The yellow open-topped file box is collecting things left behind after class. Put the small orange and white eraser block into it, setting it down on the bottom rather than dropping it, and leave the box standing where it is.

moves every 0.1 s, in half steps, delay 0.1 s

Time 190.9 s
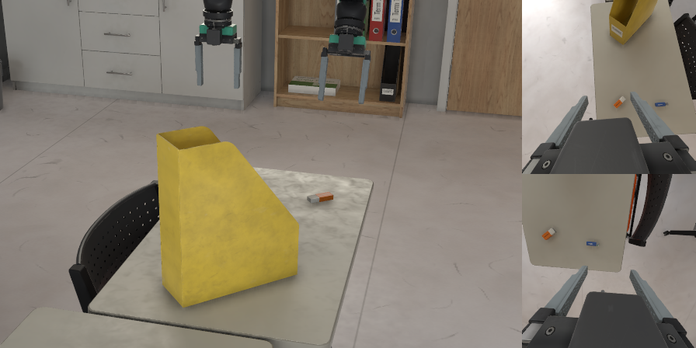C523 R480632700500600500403500523080e480528744 L551631670489588453403500523080e570547751

hold
B500501498
B499504493
B498508485
B497512477
B497517470
B497521463
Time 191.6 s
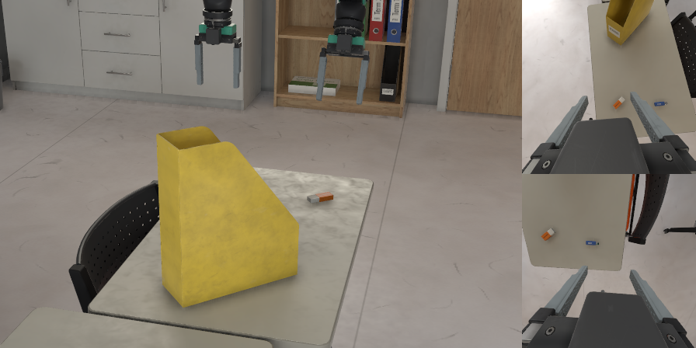C523 R480632702500600500404500527080e481528746 L549631669487588454404500527080e572547749

B496525456
B495528449
B495531443
B495534438
B494537433
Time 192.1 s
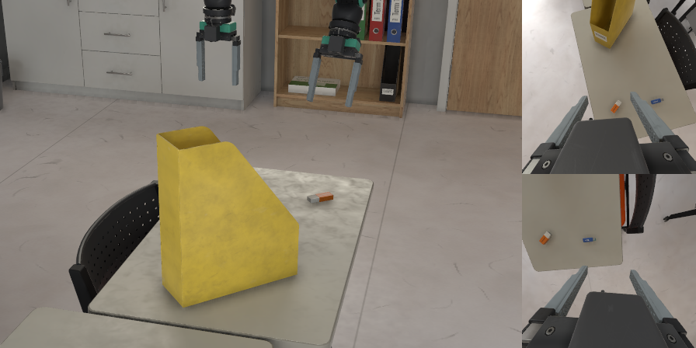C523 R480632710500600500409500542080e488528752 L543631666480588457409500543080e578547741

B494540428
B494543423
B494545420
B493546417
B493547415
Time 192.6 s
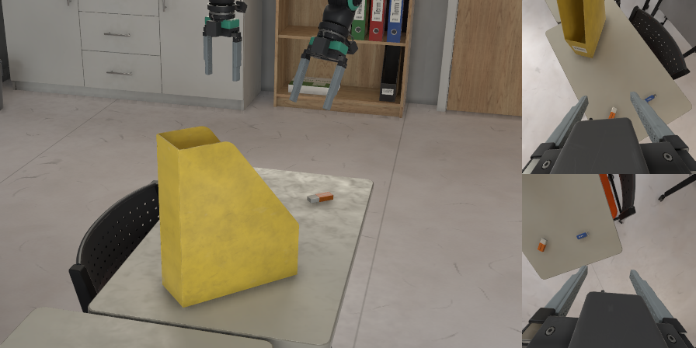C523 R482632722500600500424500565080e501528761 L531631663469588463424500565080e585547726

B494548413
B494549412
B494549412
B493548413
B494547414
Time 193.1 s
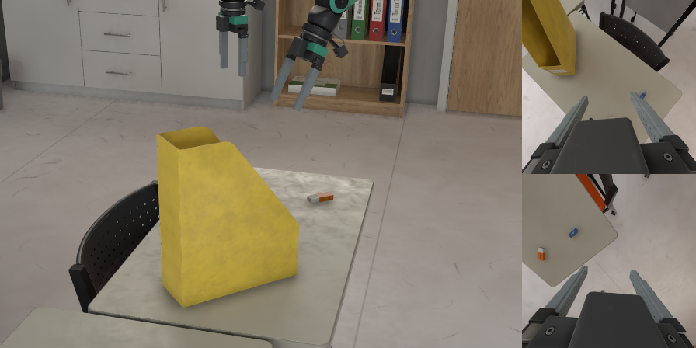C523 R489632735500600500448500585080e519528766 L517631663459588475448500585080e588547707

B494547415
B494546418
B493544421
B494541425
B494539429
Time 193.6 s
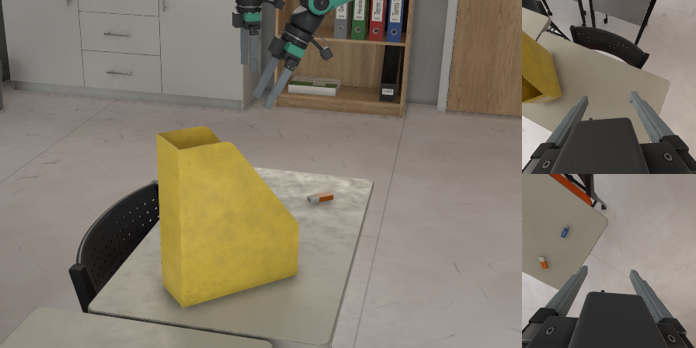C523 R498632744500600500476500597080e537528765 L504631668454588488476500597080e585547688

B495536434
B495534439
B495530445
B495527451
B496523458
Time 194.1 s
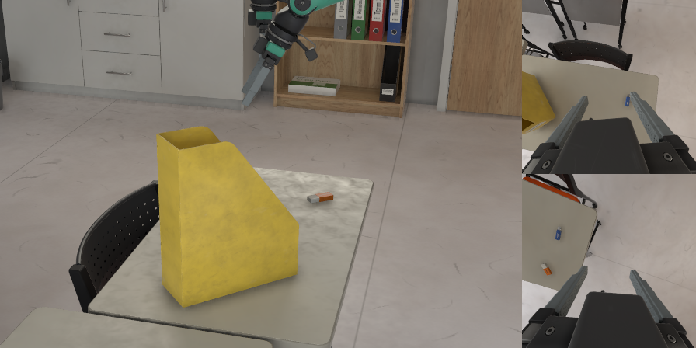C523 R508632750500600500499500600080e550528761 L496631674452588499499500600080e579547675

B496519465
B497515472
B498511479
B499507487
hold
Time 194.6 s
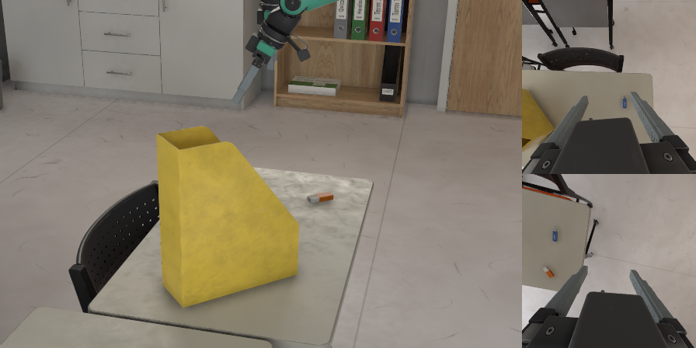C523 R513632752500600500511500599080e556528758 L492631678452588505511500599080e574547669

hold
hold
hold
L512504503500496500470
L526510504500492502500
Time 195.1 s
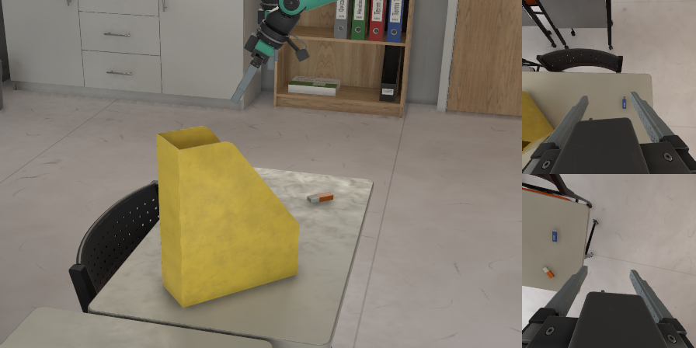C523 R513632752500600500512500599080e556528758 L492631678452588506512500599080e574547669

L554518507500486502500
L576526509500480502500
L600530510500472502500
L614532507500468504500
L624530503500466504500
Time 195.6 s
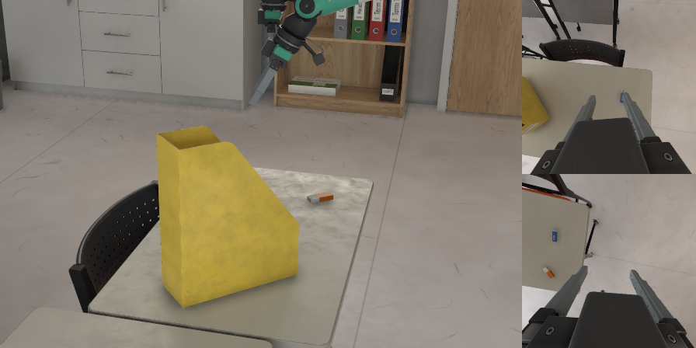C523 R513632752500600500512500599080e556528758 L503635680451587500501500600050e585550669

L628528500500464502500
L629526494502464502500
L625526489502464502500
L613522487502466504500
L597518486502468504500
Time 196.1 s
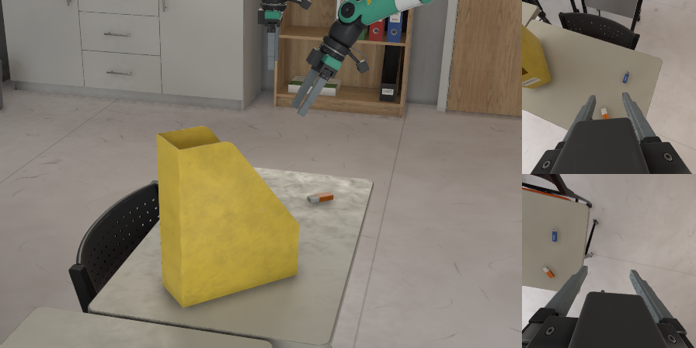C523 R513632752500600500512500599080e556528758 L529640680451586488476500597050e603551664

L573512486502474504500
L553508489502482504500
L528504494
L514502497
L504502498500498500500
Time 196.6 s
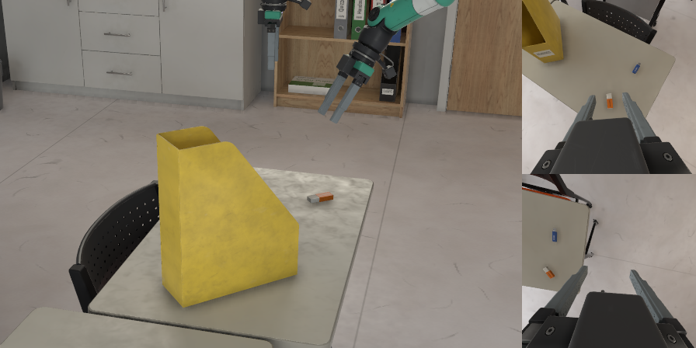C523 R513632752500600500512500599080e556528758 L544643677451585480460498592050e608551657

hold
hold
hold
R500504500 L500502500
R500512500e500512500 L500512500e500512500
R500526500e500526500 L500526500e500526500
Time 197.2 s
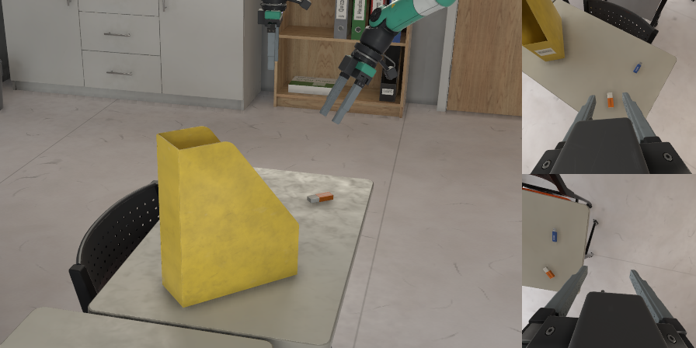C523 R513632752500600500512500599080e556528757 L545643677451585480459498591050e607551657

R500542500e500540500 L500542500e500540502
R500556500e502552500 L500554502e498552504
R500568500e504562500 L500568500e494558508
R498570500e504562500 L500568500e494560506
R498568500e504562500 L500566500e496558506
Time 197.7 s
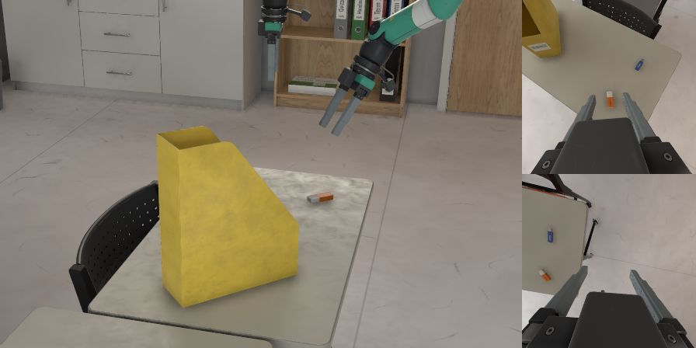C523 R514641752500600500512500599080e557536758 L545652677451585480459498591050e607559658

R498562500e502560500 L500560500e500558500
R498562500e502560500 L500560500e500558502
R498560500e500558500 L500558500e502558500
R498560500e500558500 L500558500e500558500
R496562500e500558500 L500560500e500558500
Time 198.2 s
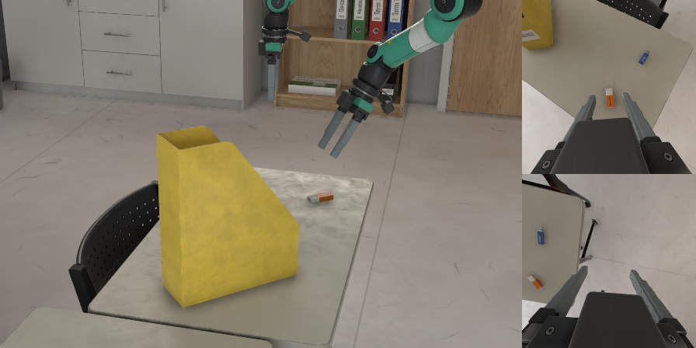C523 R514654752499600500512500599080e557549758 L545665677451585480459498591050e607572658

R496562500e502558500 L500560500e500558500
R498562500e500558500 L500558500e500558500
R498558500e500558500 L500554500e502558498
R498548500e496554500 L500546500e506556492
R496534500e496540500 L500534500e506542494
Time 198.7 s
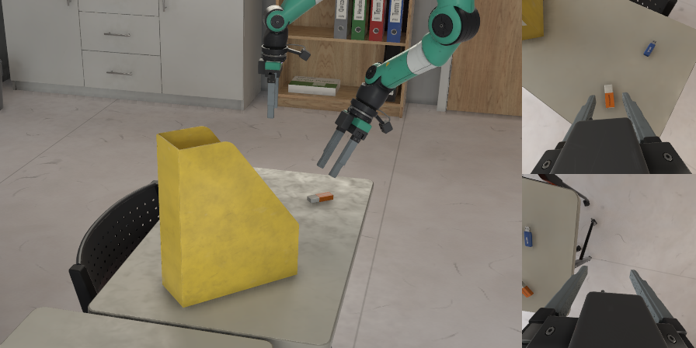C523 R514666752499600500512500599080e557561758 L545678677451585480459498591050e607584658

hold
hold
R502502500 L500502500
hold
hold
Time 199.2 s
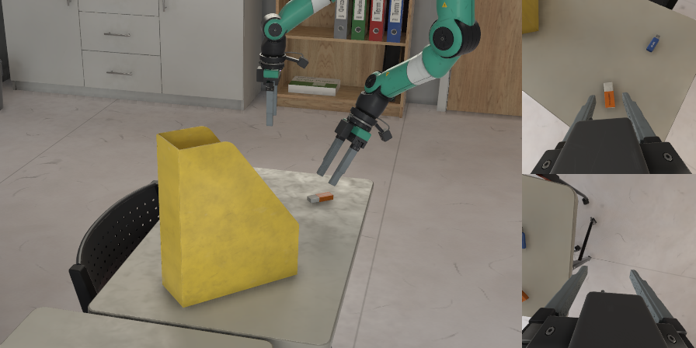C523 R513670752500600500512500599080e556566758 L545682677451585480459498591050e608589657

hold
hold
L498508500
L494516498
L490530497498500498500
L488540495
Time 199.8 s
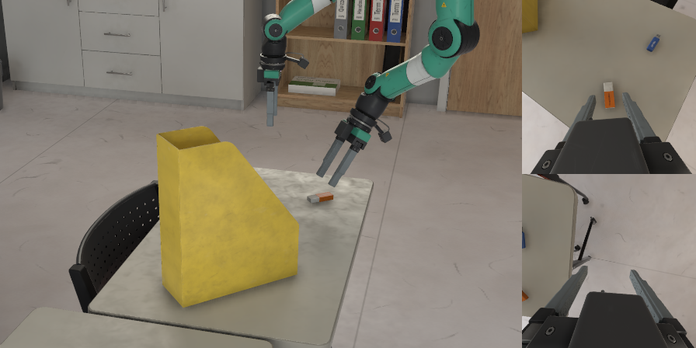C523 R513671752500600500512500599080e556566758 L544683677451585480459498591050e607589658

L488542495496498498500
L490540495
L494532496
L496524498500500500500
hold
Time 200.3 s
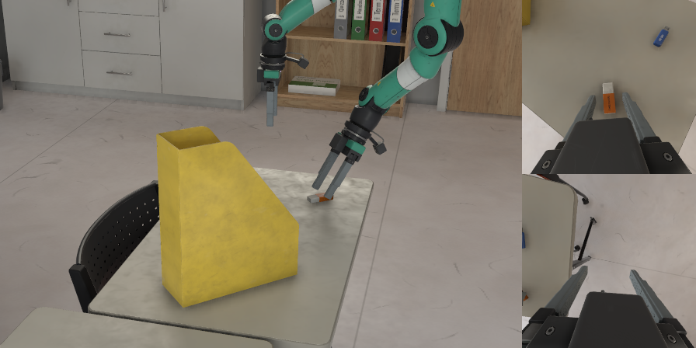C523 R513671752500600500512500599080e556566758 L542691676452585478458500591050e600590665

hold
L500502500
L500502500500500500460
L500500500500500500460
L500500500500500500460
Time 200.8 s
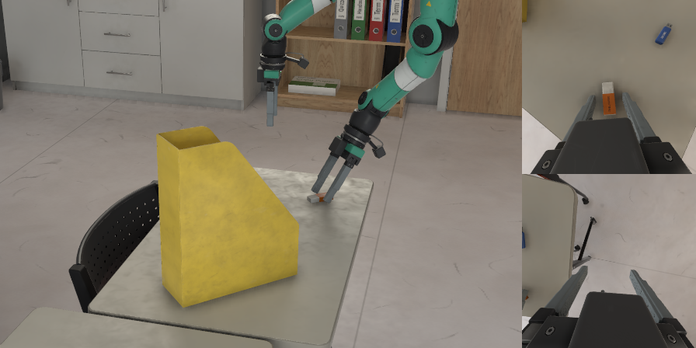C523 R513671752500600500512500599080e556566758 L542693676452585478459500591049e598590667

L500500500500500500465
hold
hold
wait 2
L498484500502502502500
L494466500504504504500
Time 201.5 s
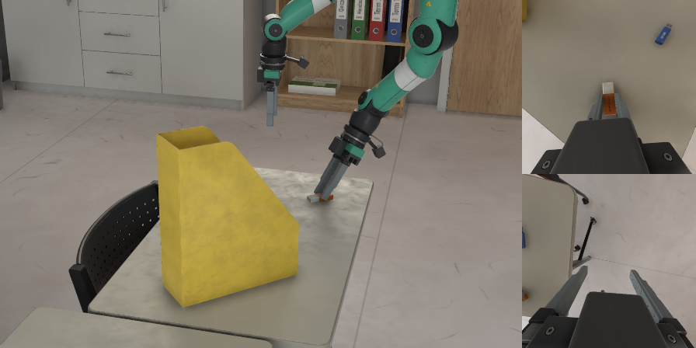C523 R513671752500600500512500599080e556566758 L542692676452585478459500591021e598590667

L492436496508504508500
L493410490509506511500
L493388480507506510500
L494376470505506510500
L490370459501502510500
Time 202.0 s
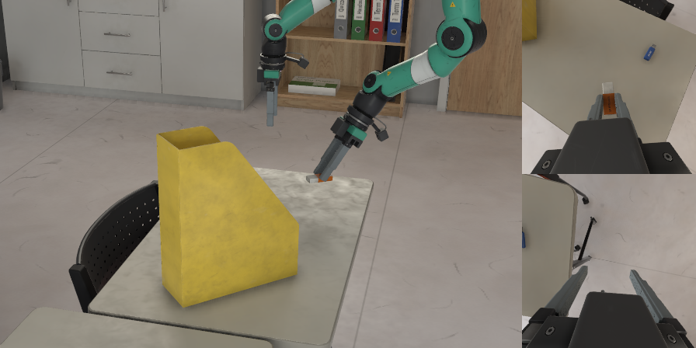C523 R514671752500600500512500599080e556566758 L541677674447583485462493592021e611589657

L487372449499500512500
L484374439495498514500
L480378429493496514500
L477382420489494515500
L473388414487490515500
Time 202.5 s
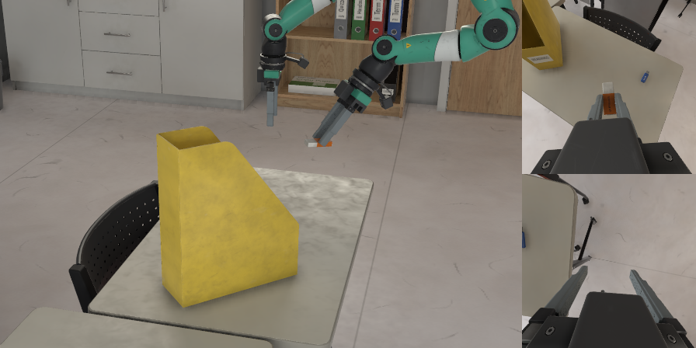C523 R514671752500600500512500599080e556566758 L538651663441579484463491592021e629584655

L469392408483488517500
L468398402481486517500
L466402394481486517500
L465408390481486517500
L463414386481486517500
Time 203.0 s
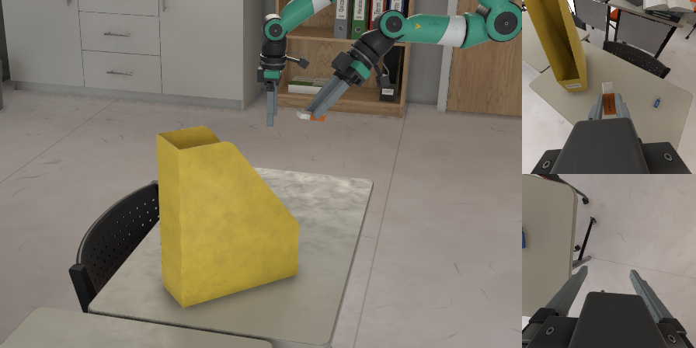C523 R514671752500600500512500599080e556566758 L532629644434570471457496590021e633582668

L461420381483486519500
L459430377483488519500
L462440373485492519500
L465454374487494517500
L469466376489496515500
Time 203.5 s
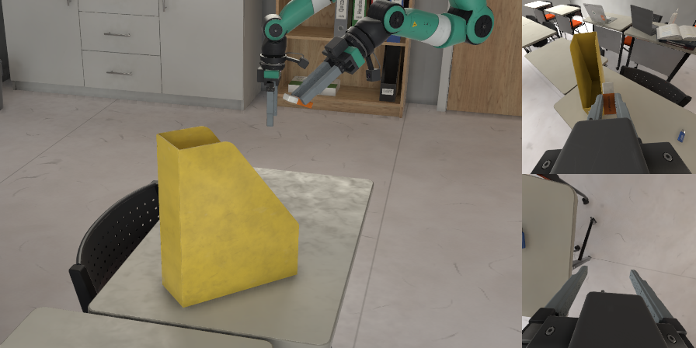C523 R513671752500600500512500599080e556566758 L523614619429557459450500587021e620586677

L477478388491498513500
L486488405493498512500
L492496429496498508500
R500500500 L497500450496498506500
L498500470
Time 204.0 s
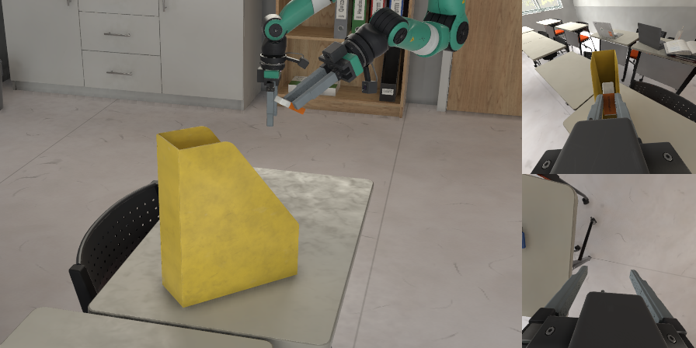C523 R513671752500600500512500599080e557566758 L519610599425548455449500586021e606590673

hold
hold
L500500500
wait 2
R500502500 L500502500
R500510500e500510500 L500512500e500512500
R500524500e500524500 L500524500e500526500
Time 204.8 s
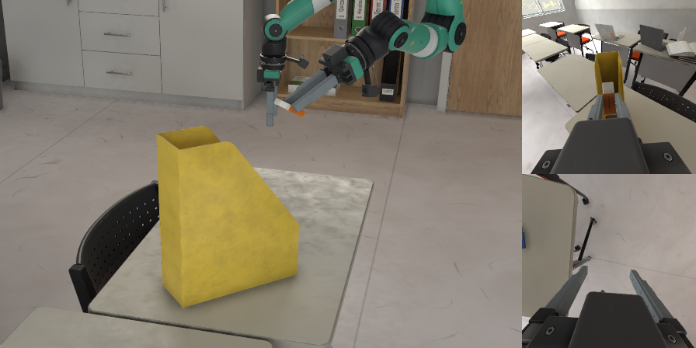C523 R513671752500600500512500599080e556566758 L519610596424547455449500586021e604590671

R500540500e500540500 L500540500e500542500
R498554500e502552500 L500552500e500550500
R498566500e504560500 L500564500e500556500
R500570500e504562500 L500570500e500558502
R500566500e502560500 L500566500e500558500
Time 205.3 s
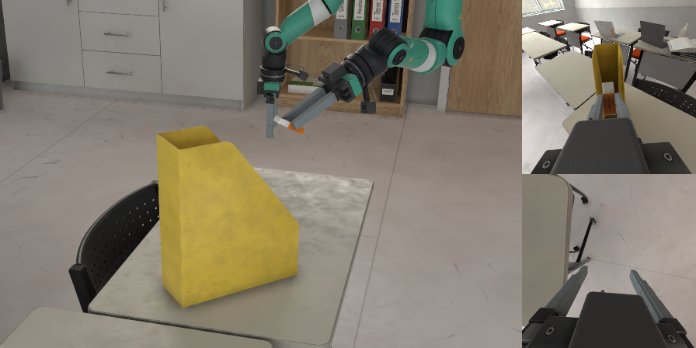C523 R514680752499600500512500599080e557574758 L519620596424547455449500586021e604598671

R498564500e502560500 L500562500e500558500
R496562500e500558500 L500558500e500558500
R498562500e502560500 L500558500e500558500
R498560500e500558500 L500558500e500558500
R498562500e502558500 L500558500e500558500
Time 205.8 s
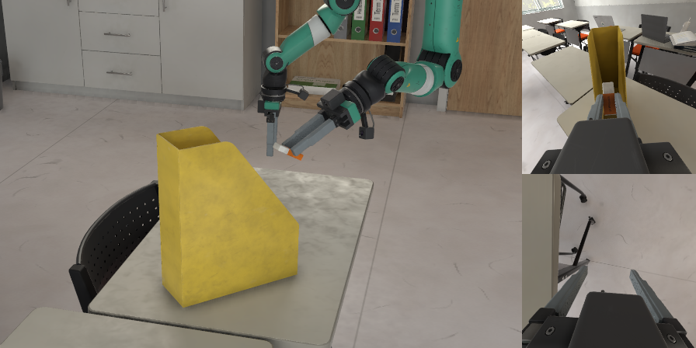C523 R514693752499600500512500599080e557587758 L519633596424547455449500586021e604610671

R498562498e500558500 L500558500e500558500
R498562500e502560500 L500558500e500558500
R498562500e502560500 L500560500e500558500
R496562500e500558500 L500560500e500558500
R496556500e498556500 L500554500e500558500
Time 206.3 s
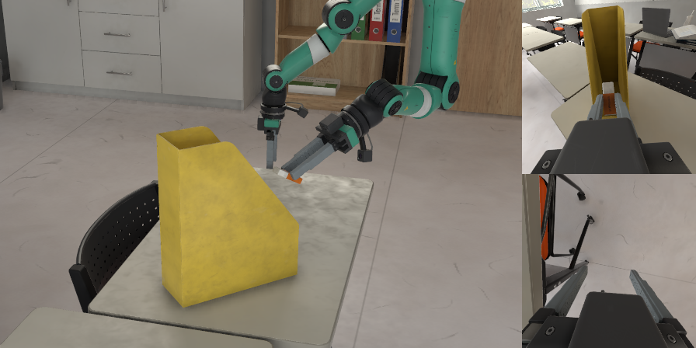C523 R514706752499600500512500599080e557600758 L519646596424547455449500586021e604623671

R496544500e496548500 L500542500e498554498
R498528500e496534500 L500526500e498538498
hold
hold
hold
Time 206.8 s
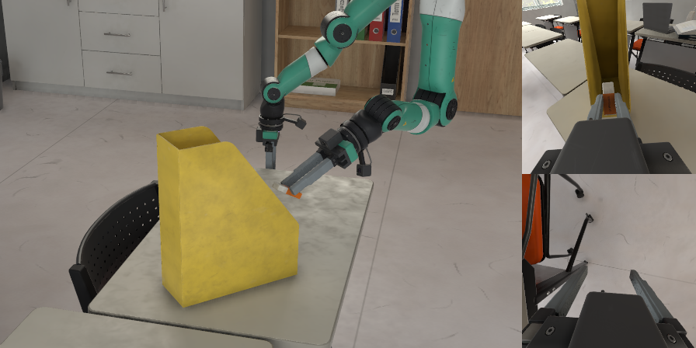C523 R513713752500600500512500599080e556609758 L519653596424547455449500586021e604632671

L488506493502500498500
L473510484502500496500
L450520471504500492500
L432530460507500488500
L421544453511500485500
L417554451511500481500
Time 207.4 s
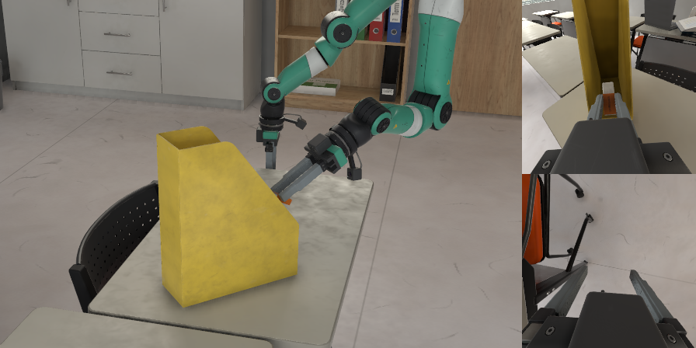C523 R513713752500600500512500599080e556609758 L512656593426551456449500586021e598633664

L423564455513500479500
L434568462513500477500
R500500500 L448572471516500475500
L461570478516500475500
L473568484516500475500
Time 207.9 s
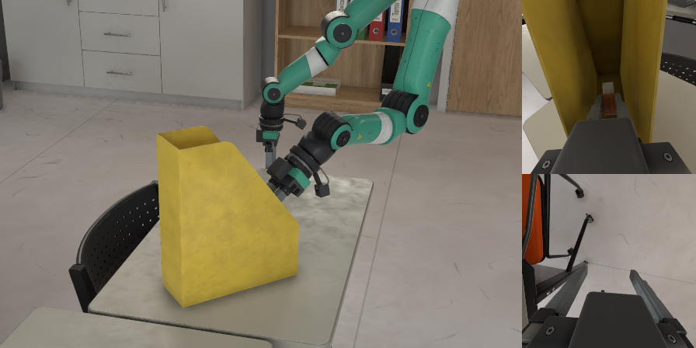C523 R513713752500600500512500599080e556609758 L497668584434565461449500586021e582629649

L483566489514500475500
L490560495513500477500
L496556498511500479500
L500550500511500481500
L504546500509500485500
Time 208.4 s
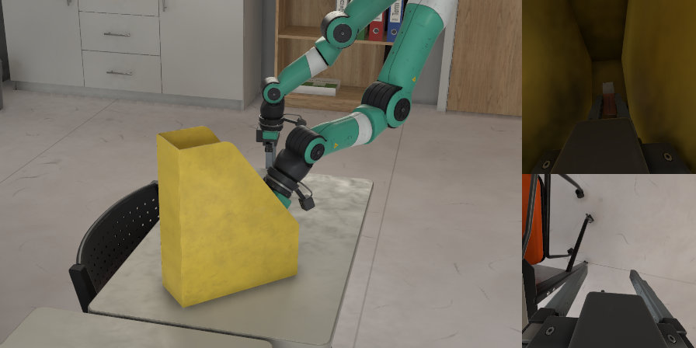C523 R513713752500600500512500599080e556609758 L492682581446578468449500586021e571622640

L504540500509500487500
L502534502507500490500
L500526502
L500520500
hold
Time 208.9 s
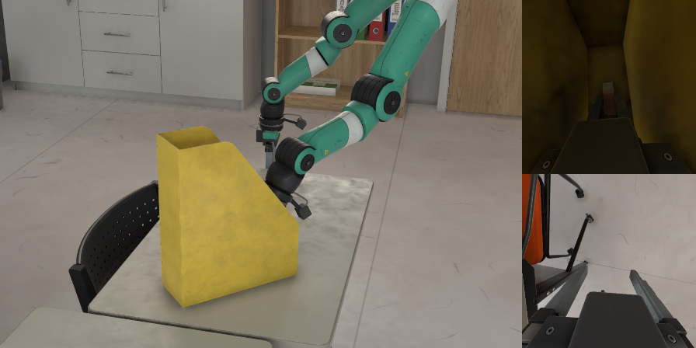C523 R513713752500600500512500599080e556609758 L493690581454584473449500586021e565617635

hold
hold
hold
L500502500500500500517
hold
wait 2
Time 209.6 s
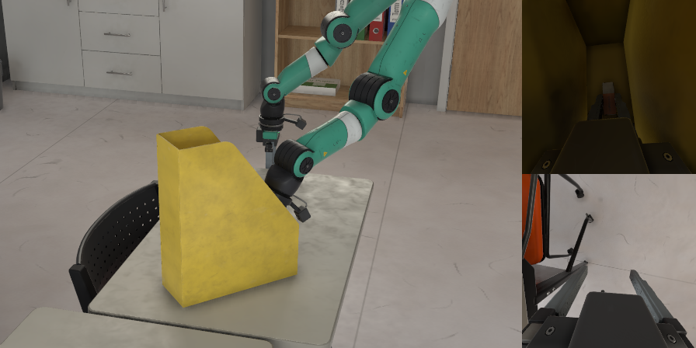C523 R513713752500600500512500599080e556609758 L493691581454585473449500586025e564617635

L500500500
hold
L502494502
L502482502498500502500
L504466502496500508500
L506450504491500515500
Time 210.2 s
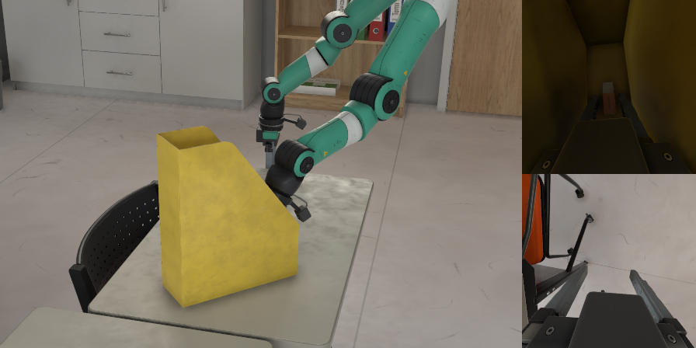C523 R513713752500600500512500599080e556609758 L493691581454585473449500586038e565617635

L514438507487500523500
L521432513484500527500
L535430520482500529500
L544428527482500529500
L558424536482500529500
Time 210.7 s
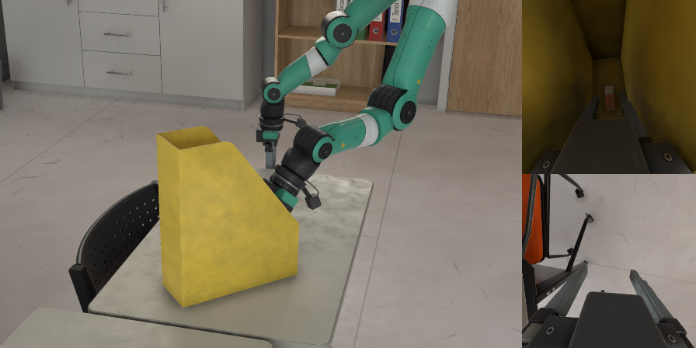C523 R513713752500600500512500599080e556609758 L496678583442574466449500586038e577626645

L572420542482500529500
L585420549484500527500
L593422556484500525500
L591428556487500523500
L585436551489500521500
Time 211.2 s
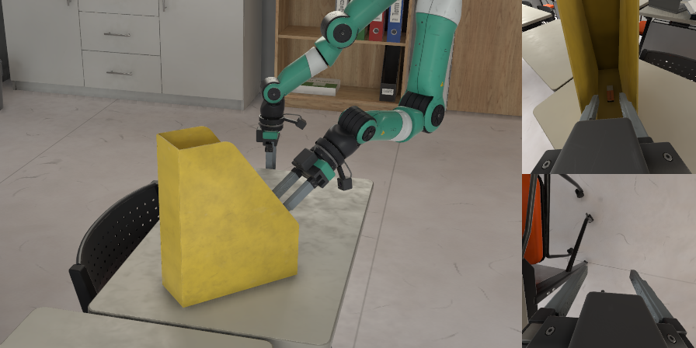C523 R513713752500600500512500599080e556609758 L511662592430557458449500586038e596633662

L572450542491500517500
L556464533493500512500
L537476522494500508540
L519488511498500504540
L506494504498500502540
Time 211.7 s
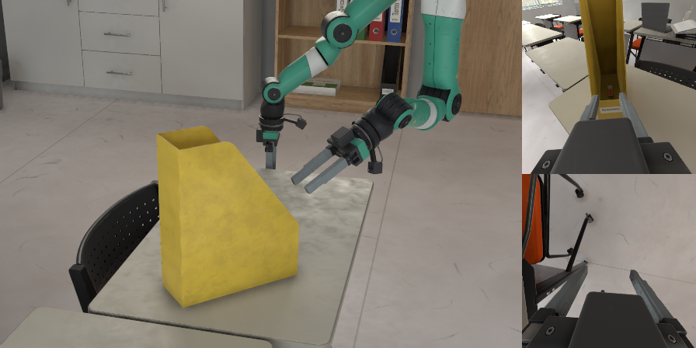C523 R513713752500600500512500599080e556609758 L526652601424547455449500586038e608631678

L500498500500500502537
L500500500
L500502500500500500500
hold
L500500500
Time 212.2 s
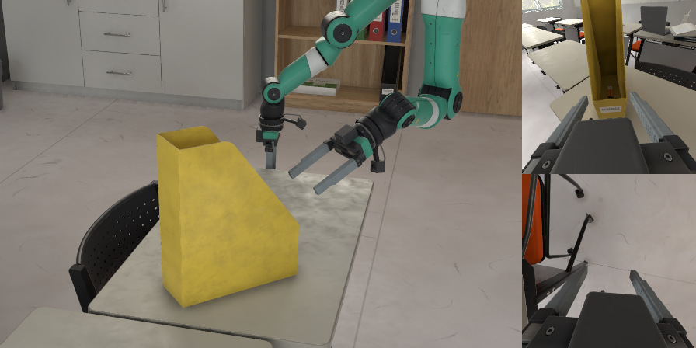C523 R513713752500600500512500599080e556609758 L527652601423545455449500586080e609631679

hold
hold
hold
hold
hold
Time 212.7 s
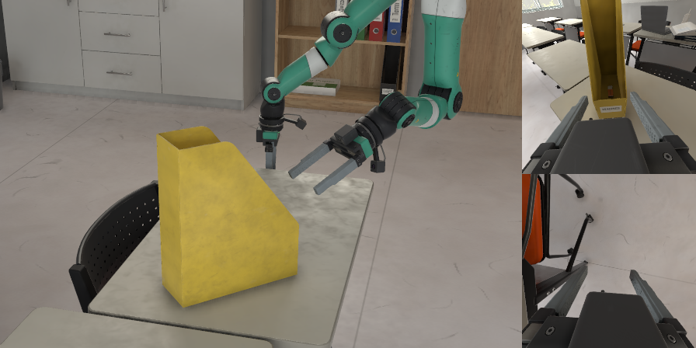C523 R513713752500600500512500599080e556609758 L527652601423545455449500586080e609631679

hold
hold
hold
hold
hold
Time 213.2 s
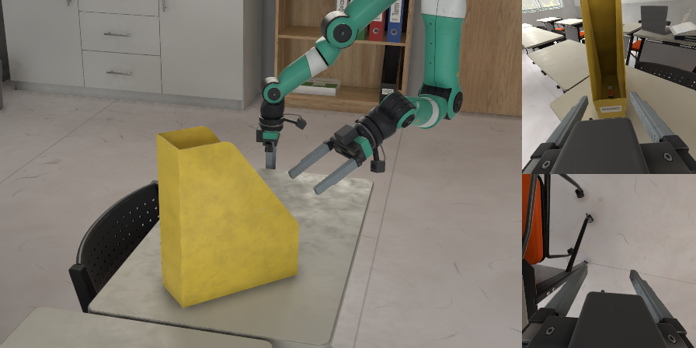C523 R513713752500600500512500599080e556609758 L527652601423545455449500586080e609631679

done
